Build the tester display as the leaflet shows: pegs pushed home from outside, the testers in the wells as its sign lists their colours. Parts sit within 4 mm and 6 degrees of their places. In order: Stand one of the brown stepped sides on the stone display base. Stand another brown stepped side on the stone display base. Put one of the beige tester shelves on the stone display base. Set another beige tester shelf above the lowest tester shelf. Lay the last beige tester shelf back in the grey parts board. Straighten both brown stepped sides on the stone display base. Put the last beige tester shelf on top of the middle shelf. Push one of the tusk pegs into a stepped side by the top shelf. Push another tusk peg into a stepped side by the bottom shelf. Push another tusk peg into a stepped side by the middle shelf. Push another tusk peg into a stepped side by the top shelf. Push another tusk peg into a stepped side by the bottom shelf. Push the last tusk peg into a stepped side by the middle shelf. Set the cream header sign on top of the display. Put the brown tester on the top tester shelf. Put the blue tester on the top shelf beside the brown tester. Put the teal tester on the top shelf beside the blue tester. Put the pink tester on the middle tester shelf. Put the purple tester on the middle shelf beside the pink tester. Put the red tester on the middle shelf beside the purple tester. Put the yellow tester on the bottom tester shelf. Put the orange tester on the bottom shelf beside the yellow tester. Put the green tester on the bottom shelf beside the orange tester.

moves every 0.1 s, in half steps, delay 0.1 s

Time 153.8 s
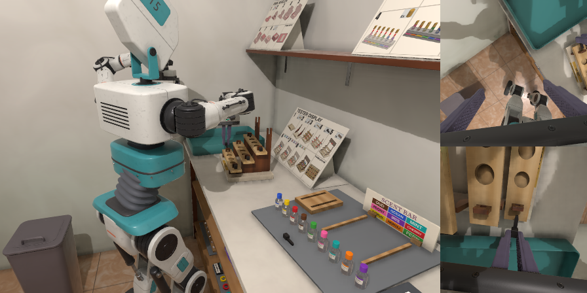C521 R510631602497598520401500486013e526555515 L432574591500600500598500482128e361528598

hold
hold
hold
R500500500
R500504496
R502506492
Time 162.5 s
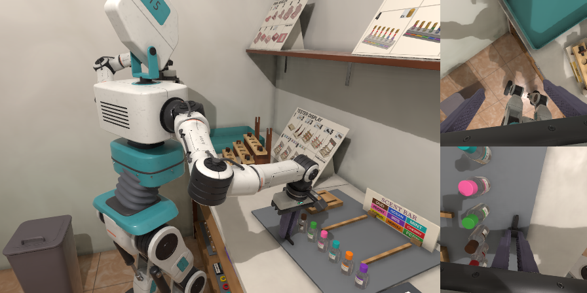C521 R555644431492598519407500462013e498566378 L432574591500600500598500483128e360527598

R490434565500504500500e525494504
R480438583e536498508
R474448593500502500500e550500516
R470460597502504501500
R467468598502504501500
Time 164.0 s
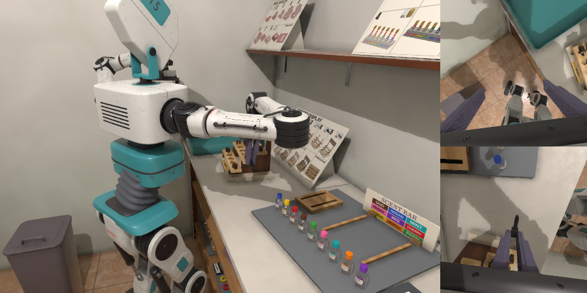C521 R532612504494598519404500472013e550549417 L432574591500600500598500483128e361528598

R482470604503504499500
R488472605503504499500
R492472607502504501500
R496472607
R499472606503504499500
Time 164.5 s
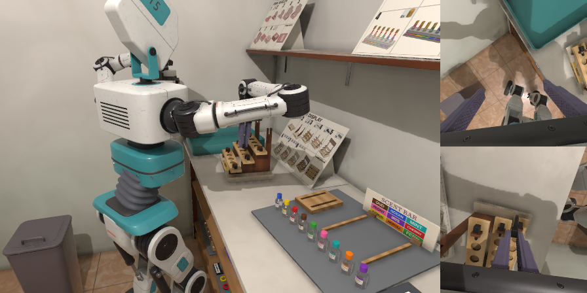C521 R527605533495598519403500475013e557539450 L432574591500600500598500483128e361528598

R500472605e483476593
R500472605503504499500
R502472606
R502474606503504499500
R502474606
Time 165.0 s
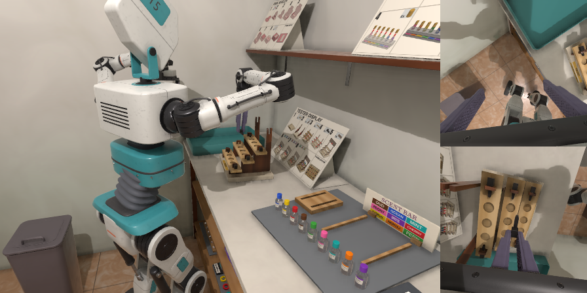C521 R527597562495598519402499478013e551533477 L432574591500600500598500483128e361528598

R502478606501504498500
R502486606501504498500
R499514602504504497500
R498546592504504497500
R499574572503504499500
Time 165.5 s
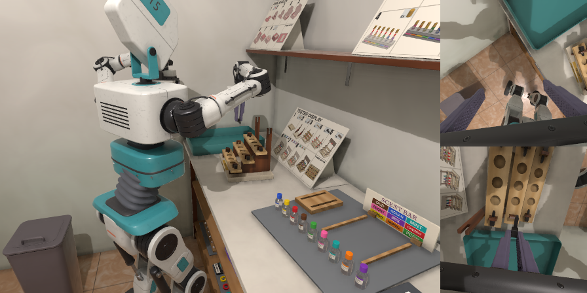C521 R526593588495598519402499481013e536534503 L432574591500600500598500483128e361528598

R500590555501504498500
R501596537502504496500
R501590523
R506568506
R505542491
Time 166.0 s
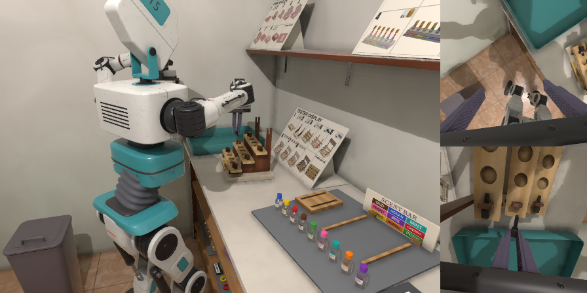C521 R524616605497598520401500485013e524548516 L432574591500600500598500483128e361528598

R505520491
hold
hold
hold
hold
R501504498
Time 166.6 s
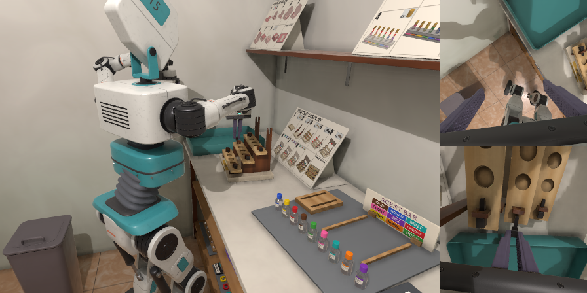C521 R525622604497598521401500485013e526551515 L432574591500600500598500483128e361528598

R502508496
R502510496
R501506494
R501502489
R502502488
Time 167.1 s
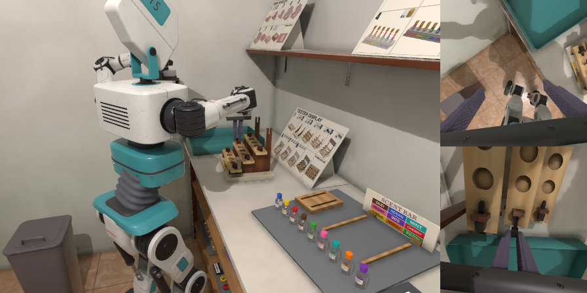C521 R525624603497598521401500485013e527551514 L432574591500600500598500483128e361528598

R504502489499502502500
R502502488
R502502488
R502502488
R502502488
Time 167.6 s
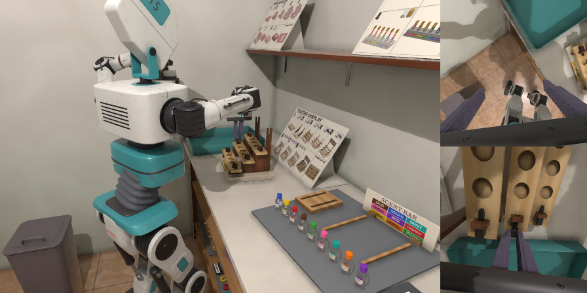C521 R526624600497598521401500486013e531550511 L432574591500600500598500483128e361528598

R502502488
R502502488
R502502488
R502502488
R501502489
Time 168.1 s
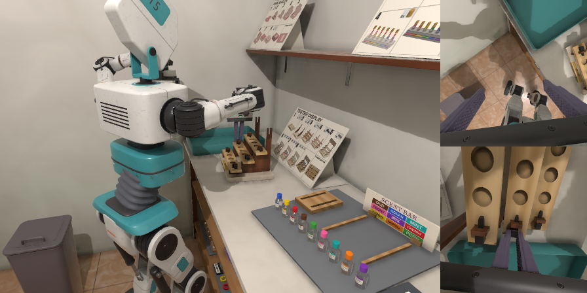C521 R526624596497598521401500486013e534550508 L432574591500600500598500483128e361528598

R501502489
R502502492
R500502500
R499502506
R499502506
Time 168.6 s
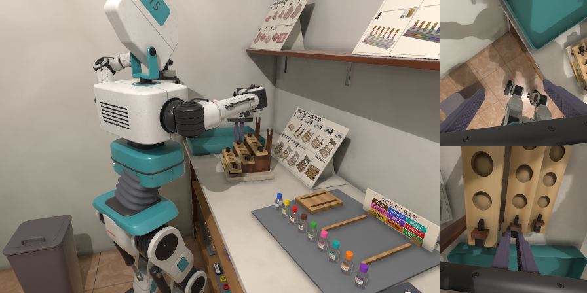C521 R526624594497598520401500486013e536549507 L432574591500600500598500483128e361528598

R500502504
hold
hold
R500502500500500500514
R500502500500500500508
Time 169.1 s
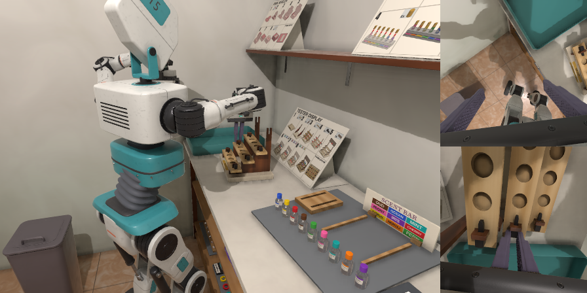C521 R526624595497598520401500486013e535549508 L432574591500600500598500483128e361528598

hold
hold
hold
hold
R499494502
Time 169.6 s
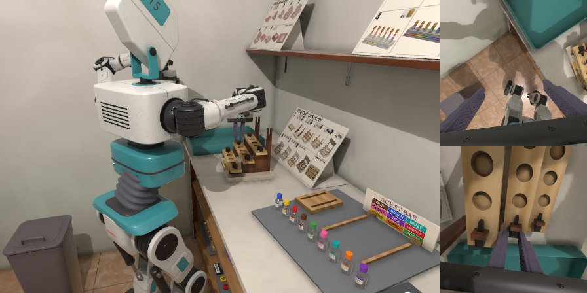C521 R526624595497598520401500486021e535550508 L432574591500600500598500483128e361528598

R499476506
R497458505
R487446474498498499500e513456480
R475440441496496498500e531448460
R470442418492496498500e535452448
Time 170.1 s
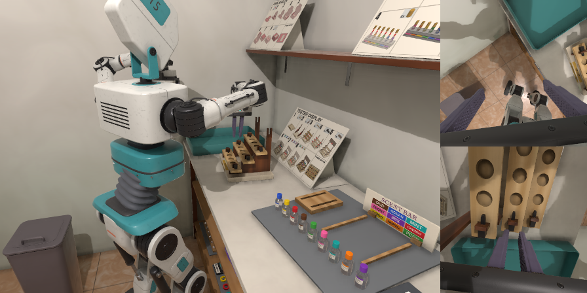C521 R525616594497598520401500485021e535544506 L432574592500600500598500483128e361528598

R468446408492496498500e533454443
R478454402492496498500
R490460397489496499509
R512470395489496499500
R532480395489496499500
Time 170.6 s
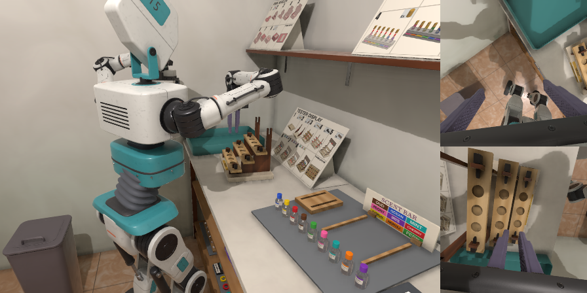C521 R519601566499599513402502481022e545532489 L432574591500600500598500483128e361528598

R552494401489496499500
R565502410489496499500
R574510415490496497500e521506423
R575512416490496497500
R577512417490496497500
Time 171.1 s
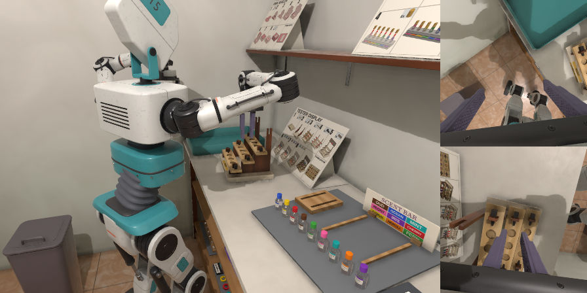C521 R535601541501600506403503477030e554532467 L432574591500600500598500483128e361528598

R577512417492496498500
R576512419492496498500
R576512419491498495500
R576512419491498495500e497512435
R576510419493496496500e494512440
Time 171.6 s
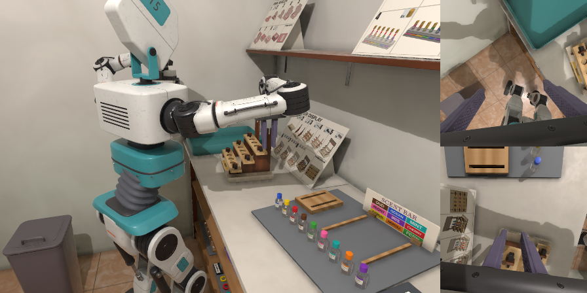C521 R556604518504600499404503474030e556538446 L432574591500600500598500483128e361528598

R576510419493496496500e492518439
R576512419493496496500e490516447
R575512420491496495500
R575510420491498495500
R576510419493498496500
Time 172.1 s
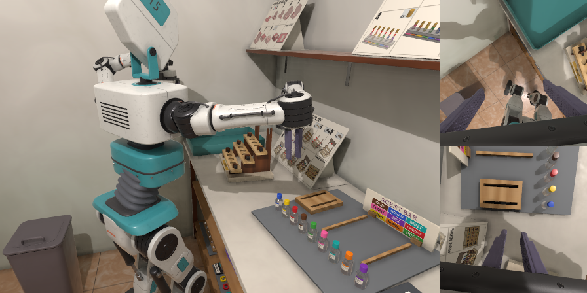C521 R575607498506600493405504470030e554542430 L432574591500600500598500483128e361528598

R576510419493496496500
R576510419491496495500
R576512419491496495500
R575512420494496494500
R577510421494498494500
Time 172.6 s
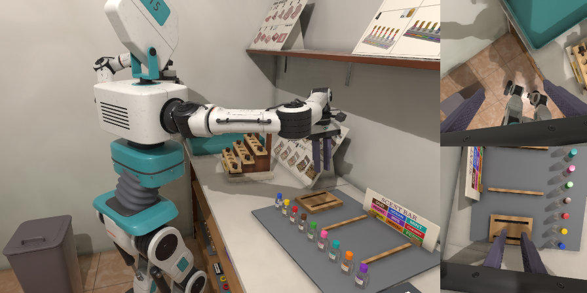C521 R598610473510599486406505466030e551547420 L432574591500600500598500483128e361528598

R578510419492498493500
R576510419491496495500e497498496
R575510420493496496500
R575508425494496494500
R562508436494496494500
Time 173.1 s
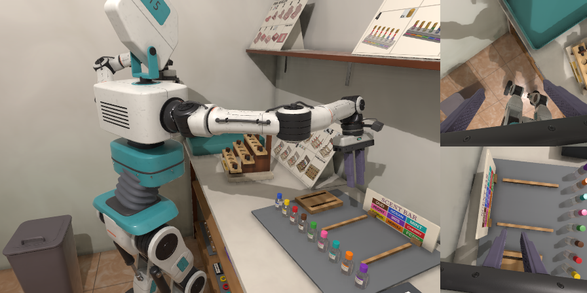C521 R617613453513597481407505463030e550548418 L432574591500600500598500482128e360527598

R548506453496498495500
R527502476
hold
hold
hold
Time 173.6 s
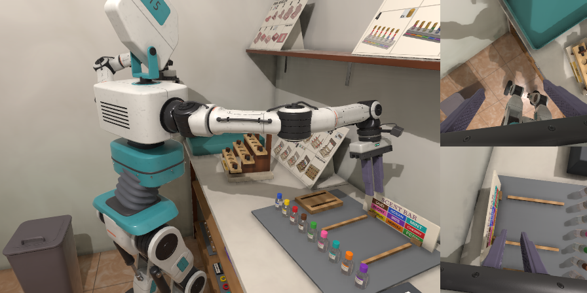C521 R627614442516596479408506462030e551548421 L432574591500600500598500483128e360528598

hold
R500502496 B500500501
R498500495 L497500501 B500500503
R498500495 L496500500 B500500505
R498500492500502500500 L493500501500498500500 B500500507
R498500487 L493500501 B500500510
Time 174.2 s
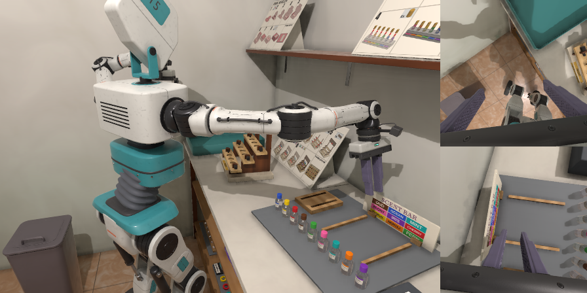C521 R628614443516596479408507461030e551548421 L430574591500600500599500484128e359528597

R496498482500502500500 L493500501500498500500 B500500512
R496500475500504500500 L494500499500498500500 B500500513
R494500469500506500500 L494500499 B500500514
R492500464500506500500 L496500500500498500500 B500500516
R492500459500506500500 L496500500 B500500518
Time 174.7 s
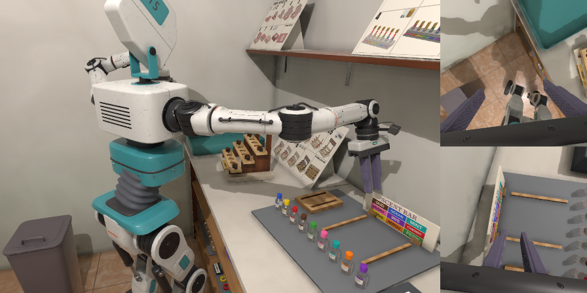C521 R628614447516596479409507460030e552549423 L423574591500600500600500490128e352529593

R492500457500506500500 L493500501500498500500 B500500519
R492500452500506500500 L494500499 B500500520
R490500447498506499500 L496500500 B500500521
R489500444500508500500 L496500500 B500500522
R490498442500508500500 L496500500500498500500 B500500523
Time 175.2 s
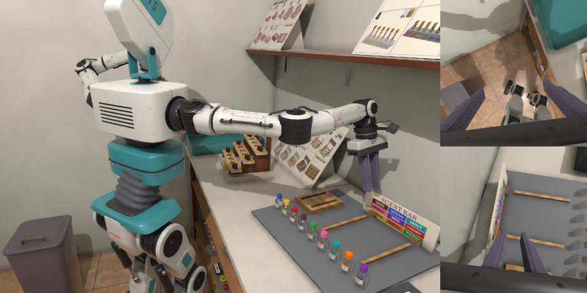C521 R629614449517596479409507458030e553552424 L413574591500600500600500499128e343529587

R490500440500508500500 B500500524
R488500439500510500500 L498500499 B500500524
R489500437500510500500e478522470 B500500523
R489500432498510499500e481524469 B500500523
R488502434499510502500e480522471 B500500523
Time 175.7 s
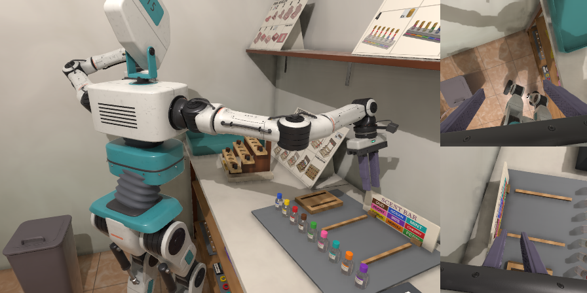C521 R629614450517596480410507458030e553557426 L403574589500600500600500509128e333530579

R487500436499508502500 B500500523
R489500437498508499500 B500500522
R491500438498510499500 L502498501 B500500521
R491500438500510500500 L504500502 B500500520
R490500440500508500500 L504500502500502500500 B500500519
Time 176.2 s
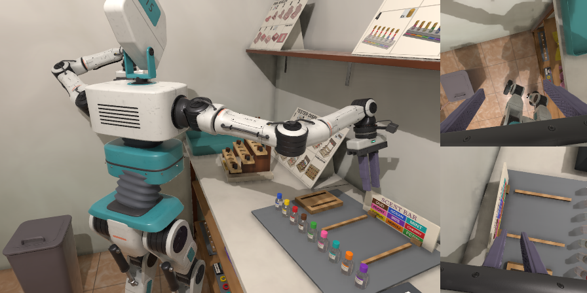C521 R629614450517596479409507458030e552562429 L394574587500600500598500518128e325530571

R489500444500508500500e482518479 L504500500 B500500517
R489500449500508500500 L504500500 B500500516
R492502452499506502500 L506500501 B500500514
R493500455497506501500 L505500503500502500500 B500500512
R492500459498506499500 L505500503 B500500510
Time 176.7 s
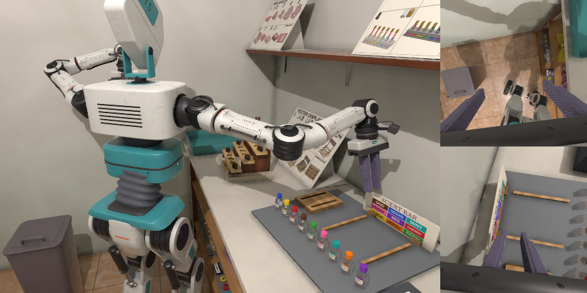C521 R628614448517596480409507459030e551565431 L389574585500600500597500522128e321529564

R493500467500506500500 L506500501500502500500 B500500509
R495500472e491508491 L506500501 B500500507
R496500477500504500500e494512494 L505500503500502500500 B500500504
R497500480 L507500504 B500500502
R498500483 L508500502500502500500
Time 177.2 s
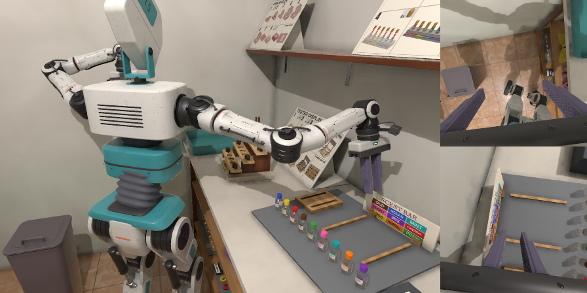C521 R628614445516596479408507461030e550567431 L388574585500600500597500523128e319529562

R498500487500502500500 L506500501
L504500502
R499500497
hold
hold
hold
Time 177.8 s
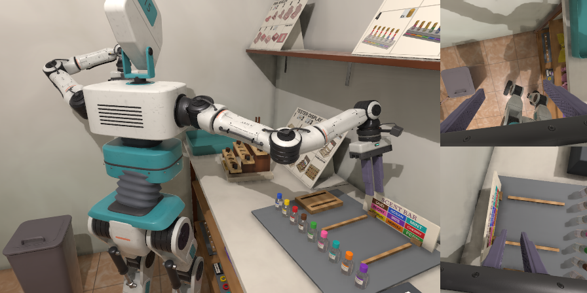C521 R627614443516596479408507462030e549567430 L389574585500600500597500523128e320528563

R522504510504500500496
R546510520506500501500
R563514530508500502500
R570518534511498501500
R558530527509498500500
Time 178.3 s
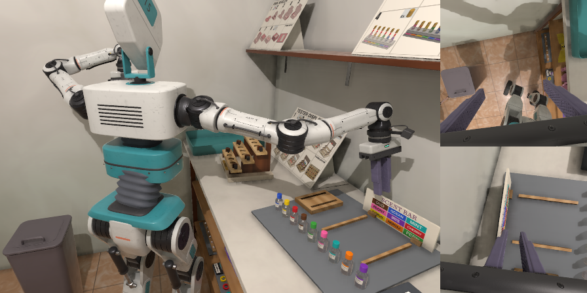C521 R638617447514598484408507462026e555563438 L389574585500600500597500523128e320528563

R537548516
R519550506
R508540502
R504526502501500498500
R503512499501500498474
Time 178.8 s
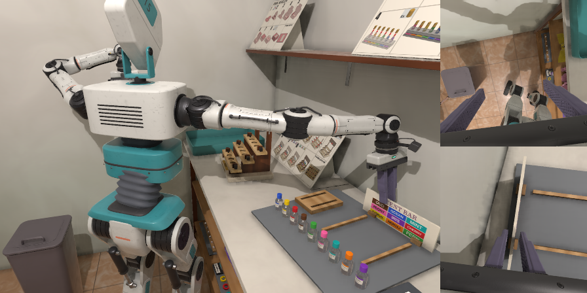C521 R645628451514598487408508462026e561558450 L389574585500600500597500523128e320528563

hold
R500502500
hold
hold
hold
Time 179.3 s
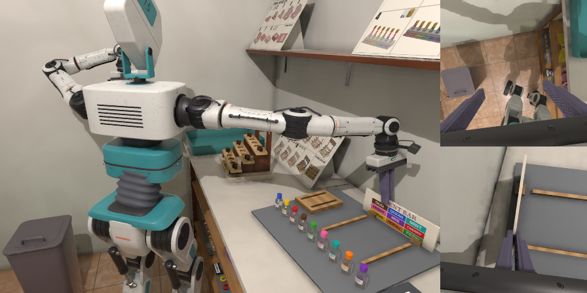C521 R644629450514598487408508462006e561558450 L389574585500600500597500523128e320528563

R505500503
R505488503
R505470503
R494446503
R478428502e482520458
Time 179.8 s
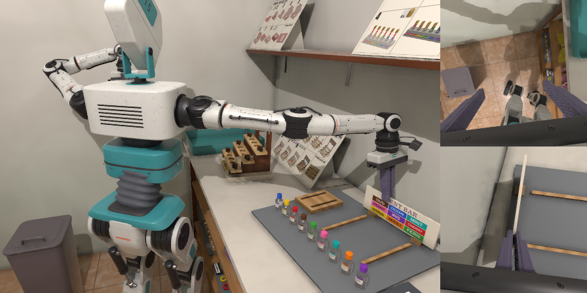C521 R644626450513598487408507462005e561557450 L389574585500600500597500523128e320528563

R451436510502502501500e473530449
R428460532504504502500e471538448
R412478548503504504500e466538450
R399486559506504506500e468518451
R392488564506506506500e467490448
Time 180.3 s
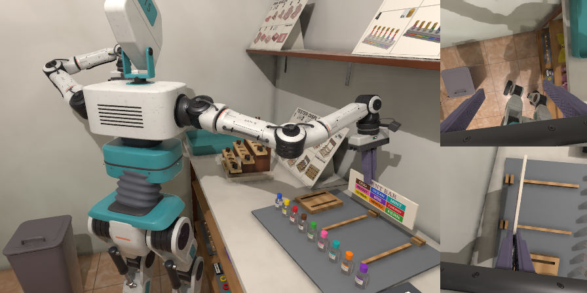C521 R630613457515598489407510463005e553566436 L389574585500600500597500523128e320528563

R390486568506506506500e469470451
R389486570507504508500e475460462
R391484570509504509500e481456472
R393480571511504508500e482448474
R393476571513504509500e487460482
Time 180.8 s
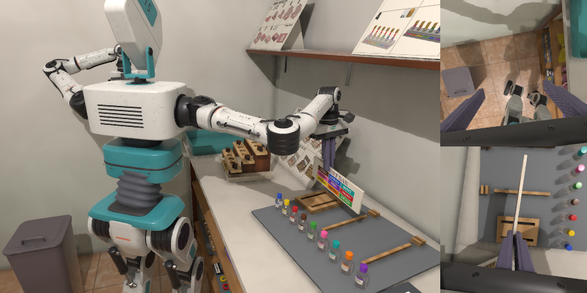C521 R598608477510599495405508469005e546559424 L389574585500600500597500523128e320528563

R394472574515504510500
R398466574518504510500e497490496 Le500502500
R400462575519504511500e498488499
R399460577519502511500e506496506
R402460579518502510500e517504519
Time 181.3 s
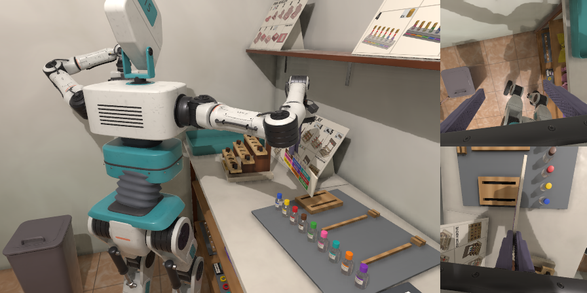C521 R573600495504600508404506473005e544552422 L389574585500600500597500523128e320528563

R407458579516504509500e527504533
R411454584511504506500e545498556
R416452587504502505500e561494585
R423450588500502504500e568494614
R433448589494504503500
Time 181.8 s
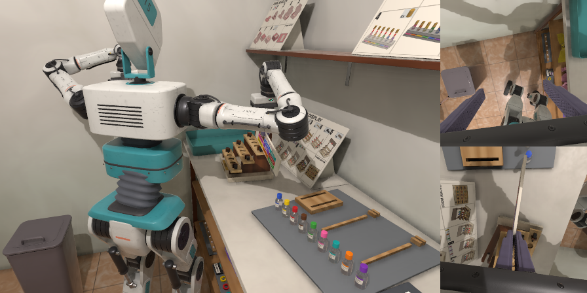C521 R547587519499598519403503477005e554552435 L389574585500600500597500523128e320528563

R444448590490504501500
R458452593487504500500e531482669
R475456596485504499500e508462652
R498462604483504498500e489434624
R519468608481504497500e474418606
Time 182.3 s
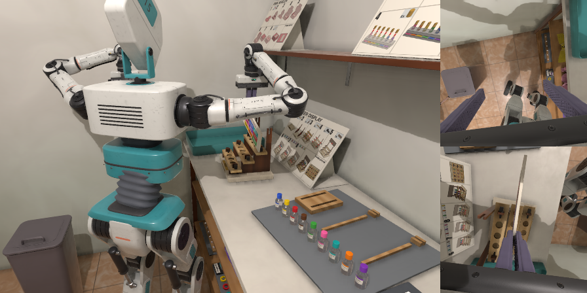C521 R535574545498600506402500481005e565547479 L389574585500600500597500523128e320528563

R540474606481504494500e462422600
R552482601481504494500e452432597
R551488590484502496500e446442587
R549490577487502495500e440452581
R544496561491502495500e445466572
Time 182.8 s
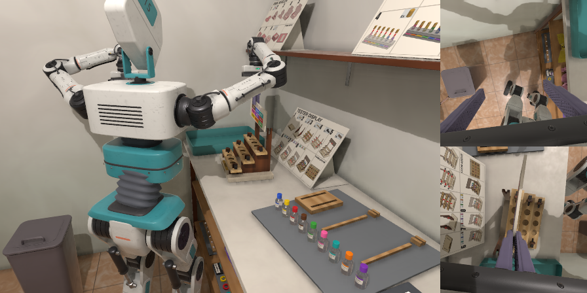C521 R545568569501599488401499484005e553527508 L389574585500600500597500523128e320528563

R539506537495500497500e464480542
R530514516e484490512
R516510504
hold
hold
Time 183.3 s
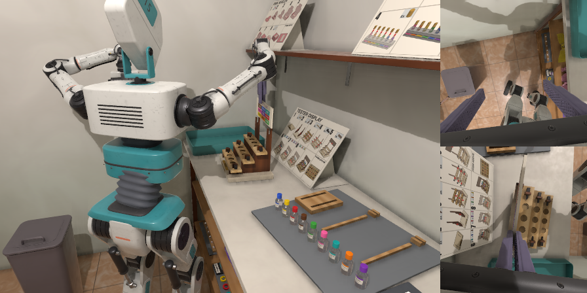C521 R554569578502598483401500486005e544521518 L389574585500600500597500523128e320528563

hold
R501502498
R500508500
R500510500
R500512500
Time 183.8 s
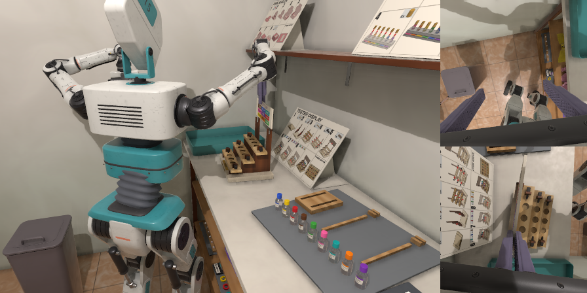C521 R554570578502598483401500485005e545522518 L389574585500600500597500523128e320528563

R500512500
R499512502e500496496
R500510500501500498500e500492496
R500510500e500496496
R500510500
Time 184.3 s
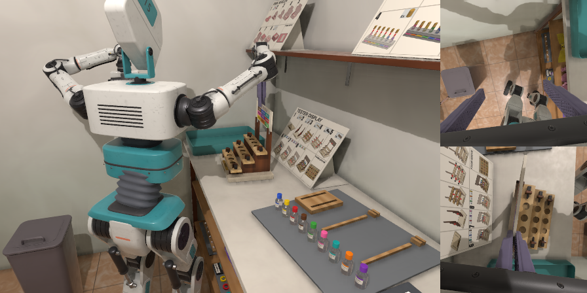C521 R553573578503598483401500485005e545522517 L389574585500600500597500523128e320528563

R500510500
R501510498
R501512498
R502512501
R502512501
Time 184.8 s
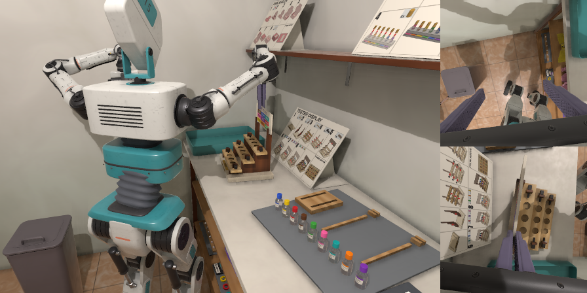C521 R553576578503599483401500485005e546523516 L389574585500600500597500523128e320528563

R500510500
R500512500
R500512500
R500500500500500500500
R502500501
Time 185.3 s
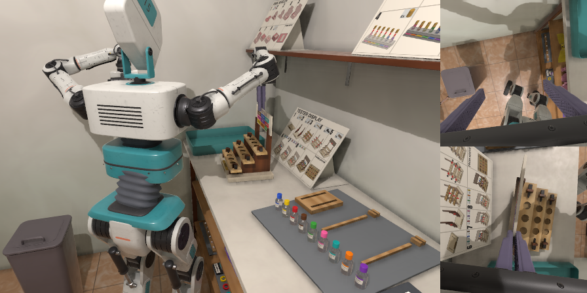C521 R553578578503598483401501485005e546523516 L389574585500600500597500523128e320528563

hold
hold
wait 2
R500500500500500500525
hold
hold
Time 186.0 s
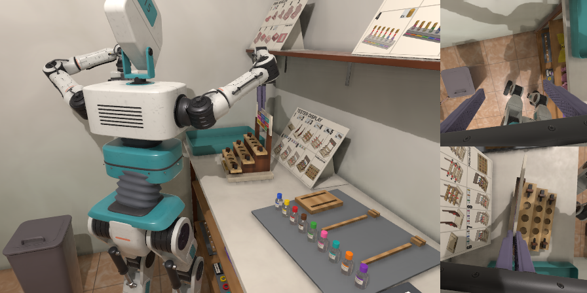C521 R553578578503598483401500485005e546524516 L389574585500600500597500523128e320528563

hold
hold
R500480500
R501454498
R486446479504498500500
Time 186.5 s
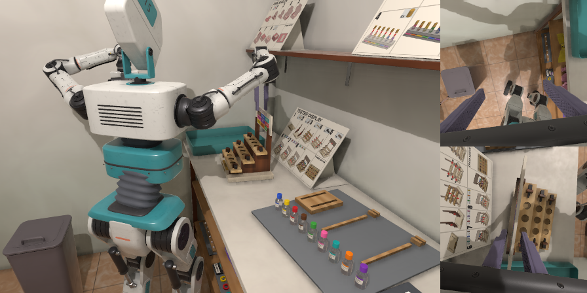C521 R553577578503598483401500485030e546523516 L389574585500600500597500523128e320528563

R469456449508496502500
R459476425511494501500
R451498414512492502500
R452514408511492504500
R461526404511492504510e540536397
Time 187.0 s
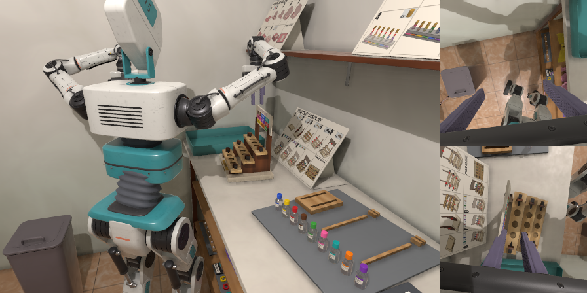C521 R545568564503600491402501481030e554521499 L389574585500600500597500523128e320528563

R475536404509492505500e535548398
R488546405507492504500e529564404
R504554409505494503500
R517562414504494502500
R524566418502494501500
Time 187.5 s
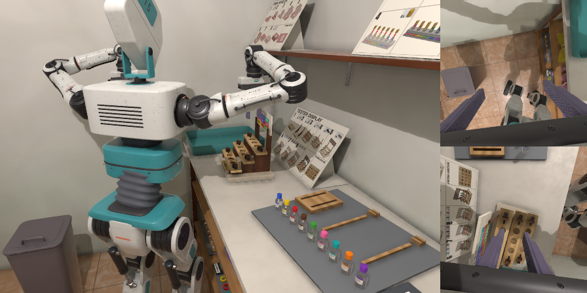C521 R540578538502600502404502474040e563536471 L389574585500600500597500523128e320528563

R525568420502494501500
R525568420502494501500
R525568420503494499500
R528568420501494498500e453580415
R533566422496492498500e447550414
